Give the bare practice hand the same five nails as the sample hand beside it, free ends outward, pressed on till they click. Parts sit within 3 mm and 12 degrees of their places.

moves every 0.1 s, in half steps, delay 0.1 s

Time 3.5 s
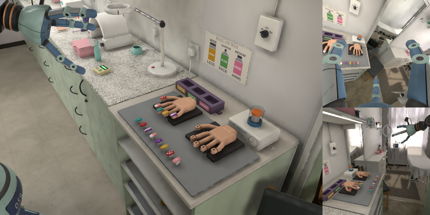C534 R453558413594533508509498400142t500418647i571541647m429541647e307543404

hold
B504500500
B516501500
B531502500
B544503500
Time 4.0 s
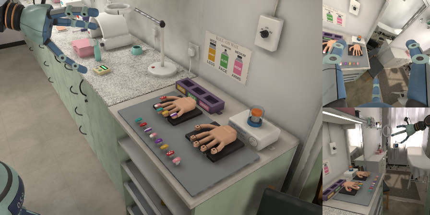C534 R455558413594533508509498400142t500418647i571541647m429541647e309543404

B553503500
B556503500
B555503500
B549503500
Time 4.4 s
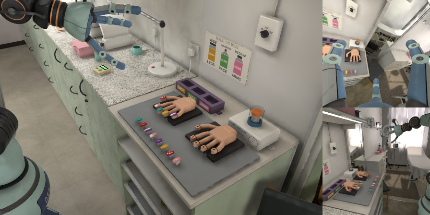C534 R480558419594533508509498400142t500418647i571541647m429541647e331543409

B540502500
B526502500
B510501500
hold
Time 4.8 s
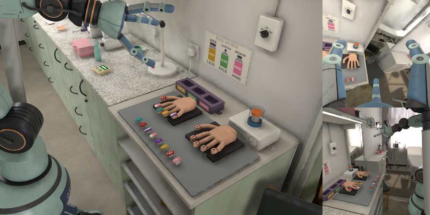C534 R496559423594534508509498400142t500418647i571541647m429541647e348543413

hold
hold
hold
hold
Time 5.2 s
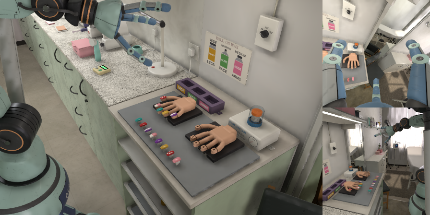C534 R494558422594533508509498400142t500418647i571541647m429541647e348543413

hold
hold
hold
R503516508487492504500t500504500i496498500m504498500
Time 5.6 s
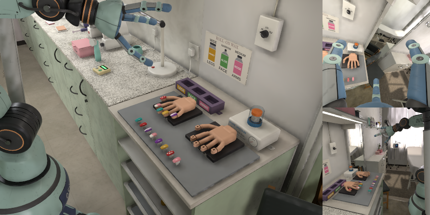C534 R494558422594533508509498400142t500418647i571541647m429541647e348543413

R503534515471484508500t500512500i490494500m510494500
R506548523460478508500i490494500m510494500
R506558528451472508500t500510499i491495499m509495499
R502564530446466508500t500506500i491495500m509495500
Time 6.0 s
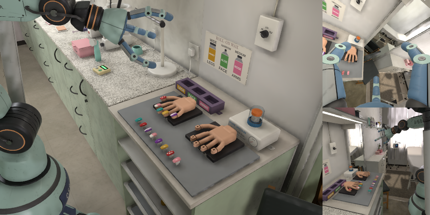C534 R495567426591540512523475406125t500429647i561535647m439535647e351542411

R498564533445464510500t500505500i490495500m510495500
R496566534445462510500t500505500i490494500m510494500
R494566533446458508500t500507500i490494500m510494500
R492564532447458506500t500508500i490494500m510494500
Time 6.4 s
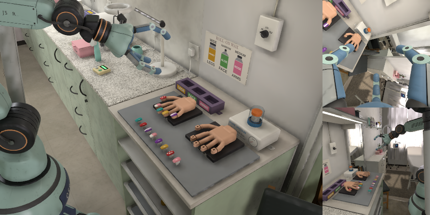C534 R494581433584551517549443434102t500437647i549529647m451529647e356540408

R490562533447456506500t500508500i490494500m510494500
R487560534450456505500t500508500i490494500m510494500
R484562530451454504500t500508500i490494500m510494500
R482560529451452504500t500509500i496497500m504497500
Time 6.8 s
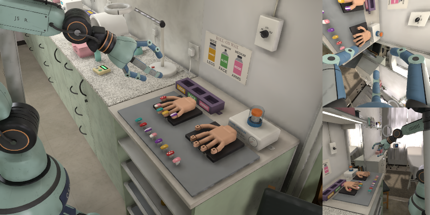C534 R491595440575562522566427480078t500447647i538522647m462522647e361538405

R480558530453452504500t500511500i496498500m504498500
R478558529455450504500t500512500
R475556525456448502500t500501500i495498499m505497499
R474554525457448500500t500504499i491495498m509495498
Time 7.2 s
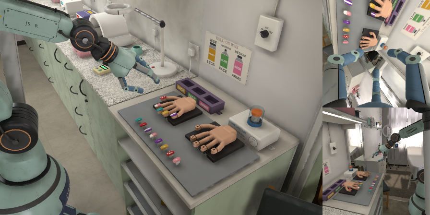C534 R487609447565572524564430531062t500460647i533519647m467519647e367537404

R472554524459446501500i498499500m502499500
R472554524461446502500t500507499i496498499m504498499
R470552523459444501500t500502501i504502501m496502501
R467550519462444500500t500501501
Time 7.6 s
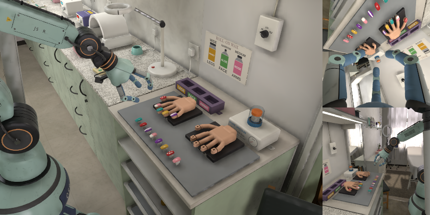C534 R480621452555580525542447574052t500463646i528516646m472516646e372536403

R466550518463442501500m496502501
R466548518466442500500
R465546515466442500500
R464544513469442499500
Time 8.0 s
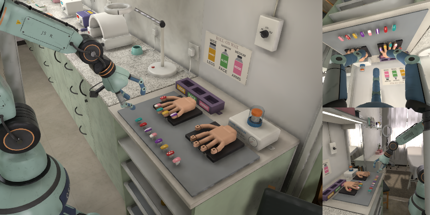C534 R472632456544586524503471596057t500463647i531518647m469518647e377535403

R468540510473446499500
R471534508477454501500
R478524507481464501500
R487512504491480500500
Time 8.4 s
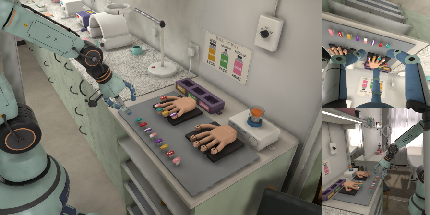C534 R465640457536591522466490594057t500463647i531518647m468518647e382535403

R496504500
R500500500500500500500
hold
hold
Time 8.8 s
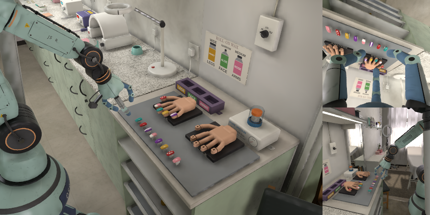C534 R464641458535591522461493592057t500463647i531518647m468518647e383535403

hold
hold
R503508508504516505500t500512500i490494500m511494500
R506518519511534510500
R509526530516548513500t500513500i489494500m511494500
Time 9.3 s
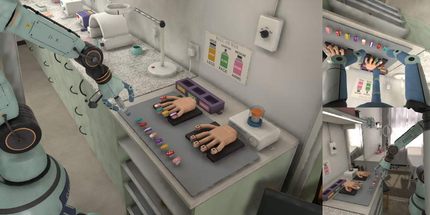C534 R464642458534591521466491594053t500466647i530517647m470517647e384535404

R511530535518558514500t500504499i496498499m504498499
R511530535519562515500t500509496i489494495m511494495
R509530534521562516500t500504498i496497498m505497498
R511532535521564516500t500509497i490494496m511494496
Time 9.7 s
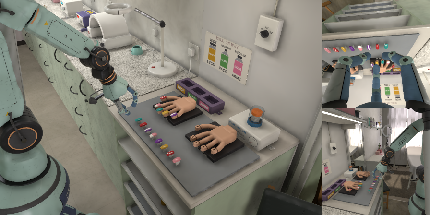C534 R466648465533593518508478597028t500478646i519511646m481511646e395534410

R510532537521564516500t500511496i486492493m514492493
R511532535519562515500t500495502i504503502m496502502
R509534534519562515500t500492504i508505505m491505505
R510538532519560515500
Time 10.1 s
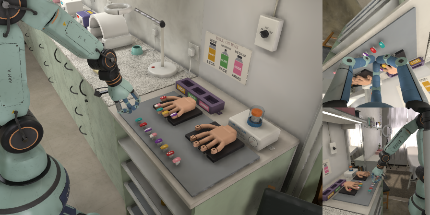C534 R468655473530594517554469578005t500488642i508505641m493504641e405536418

R508544527518550514500
R504548518510530507500
R502546510504510502500
R500528504
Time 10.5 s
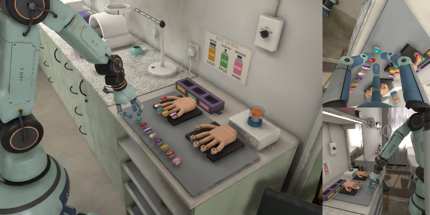C534 R470665479528595516580468550026t500479647i518511647m482510647e415539427

R500510500
hold
hold
hold
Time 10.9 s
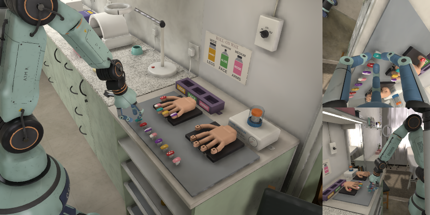C534 R470669479528595517580467550026t500478647i518511647m482511647e417540429

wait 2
R503514499
R506528501
R507528504
R507518504
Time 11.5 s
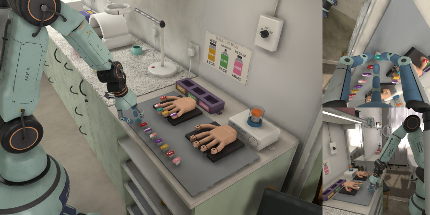C534 R471672479528595517580468550026t500478647i518511647m482511647e420541431

hold
hold
hold
hold
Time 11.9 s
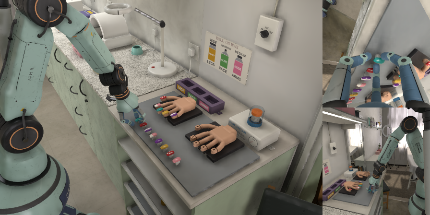C534 R471674480528595517580467550026t500478647i518511647m482511647e421542433

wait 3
R502500501
R501502503
hold
R500500500
hold
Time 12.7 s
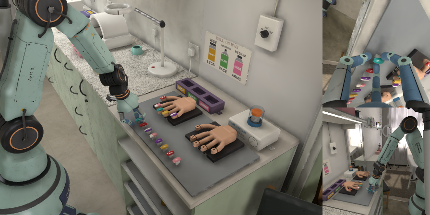C534 R472674480528595517580467550026t500478647i518511647m482511647e422543433

hold
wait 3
Ri495497500m505497500
hold
Ri495497500m506497500
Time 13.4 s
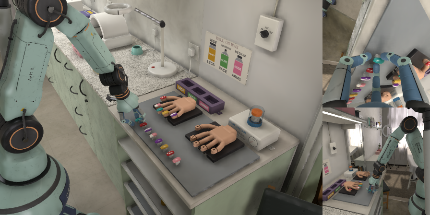C534 R472674480528595517580467550024t500478647i516510647m484509647e422543433

Ri495497499m504497499
Ri494496499m506496498
Ri493496498m508496497
Ri492496498m509496497
Ri490496496m510497496
Ri489497495m511497495
Ri489498495
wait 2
R500500500
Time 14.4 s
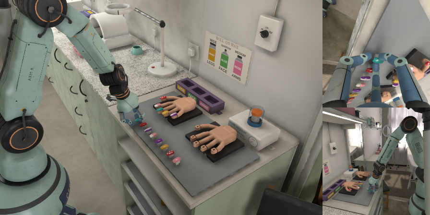C534 R472674480528594517580467550019t500479647i514507648m486507648e422543433

R502496501
R502484501
R503468499
R509446491
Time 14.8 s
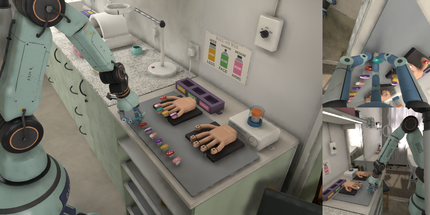C534 R472671480528595517580467550019t500479647i514507648m486506647e421542432

R522432484499500502500
R544438469495500509500
R563456454490500515500
R578478446488500519500
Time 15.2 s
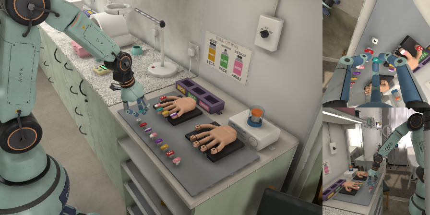C534 R479659475524596515582472550019t500479647i514507648m486506647e415539425

R583494442487500520500
R583500440487500520500
R583500440485500519500
R583500440485500519500
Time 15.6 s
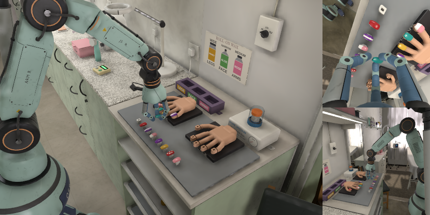C534 R496657462508599506585490552019t500479647i514507648m486506647e425543427

R583502440485500519500
R581502441485502519500
R581500441485502519500
R581500441485500519500
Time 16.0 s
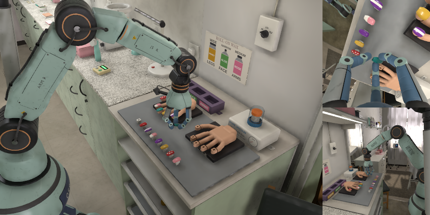C534 R514657449492600496585509552019t500479647i514507648m486506647e443553428

R576502445488500519500
R560504459492500511500
R540506471495500506500
R519504485
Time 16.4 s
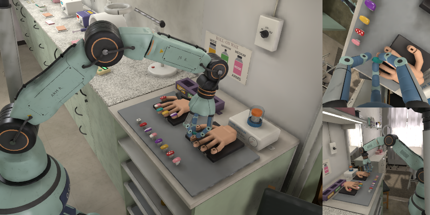C534 R528657438480597489583523551019t500479647i514507648m486506647e459568428

hold
hold
hold
hold
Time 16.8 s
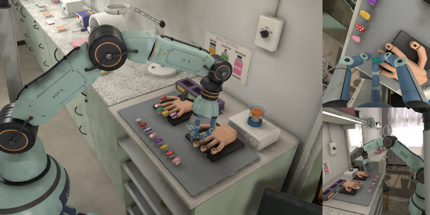C534 R530658437480597488583523551019t500479647i514507648m486506647e461571427

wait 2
R500512504i499500499m501501500
R501526507
R501524507i498500499
R501518503500498500500m502500499
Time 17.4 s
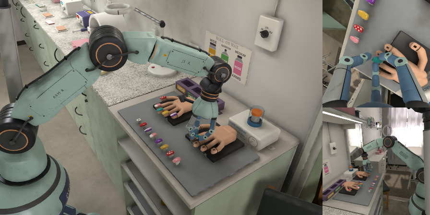C534 R530660438480597488583523551020t500479647i515507648m485506648e462572428

R500512500
R498508499
R500504500
R500504500
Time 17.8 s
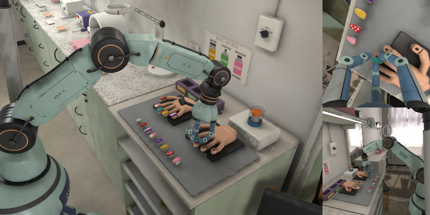C534 R530664438480597488582523552020t500479647i515507648m485507648e462573428

hold
hold
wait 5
R501500498
hold
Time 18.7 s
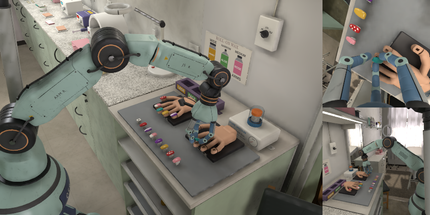C534 R530664438480597488582523552020t500479647i515507648m485507648e463573428

R501502498
R500504500
R500504500
R500504500
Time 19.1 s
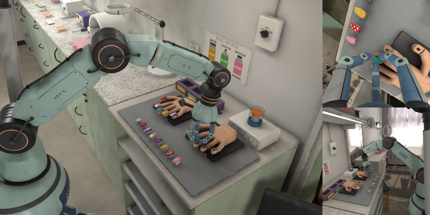C534 R530664438480597488582523552020t500479647i515507648m485507648e463573428

hold
hold
hold
R499500502
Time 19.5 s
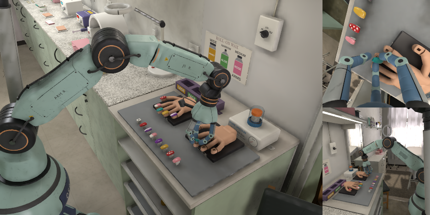C534 R530665438480597488582523552020t500479647i515507648m485506647e463573428

hold
hold
R500502500
hold
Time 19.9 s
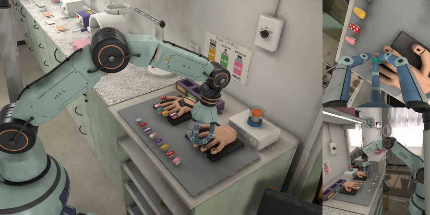C534 R530665438480597488582523552020t500479647i515507648m485506647e463573428

hold
hold
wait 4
R501500498
hold
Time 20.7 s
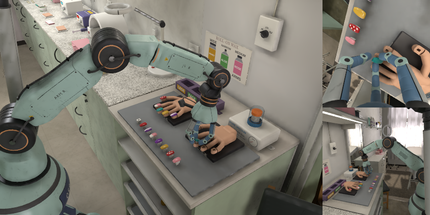C534 R530665438480597488582523552020t500479647i515507648m485506647e463573428

hold
Ri498500499
Ri499500500m501500500
Rt500499500i501501500m499501500
Rt500496500i503502500m497502500
Rt500497500i503502500m496502500
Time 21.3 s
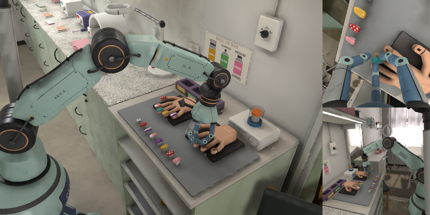C534 R530665438480597488582523552021t500478647i516507648m485507647e463573428

Rt500501500
Rt500502500i504503500m496503500
Ri502502499m498503499
Ri501502499m499502499
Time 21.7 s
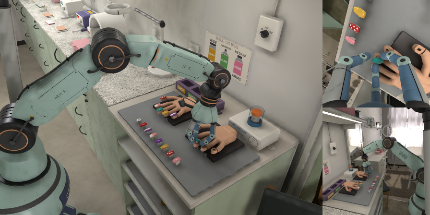C534 R530665438480597488582523552028t500478647i519510648m480509647e463573428

hold
Rm501501500
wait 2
R500498500
R502494501
R500488500504500493500
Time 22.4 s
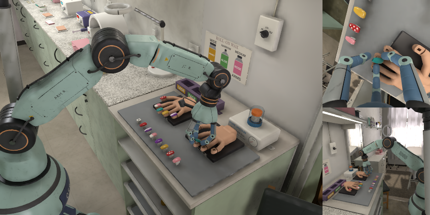C534 R530665438480597488582523552029t500478647i519511647m481511647e463573428

R498486499508500484500
R493484496514500478500
R491484495516500474500
R491488495517500473500
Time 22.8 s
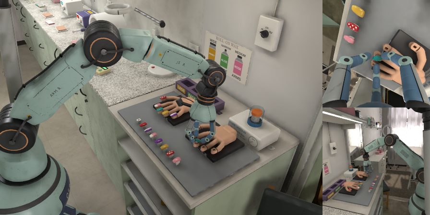C534 R530662438490599494584512553029t500478647i519511647m481511647e457566426

R494494495516500474500
R497498496510500485500
hold
R500500500
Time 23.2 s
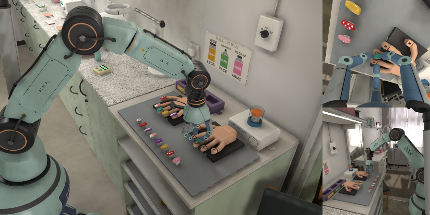C534 R529660437507600504585491553029t500478647i519511647m481511647e449557422

hold
hold
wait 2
Rt500506500i495498500m504497500
hold
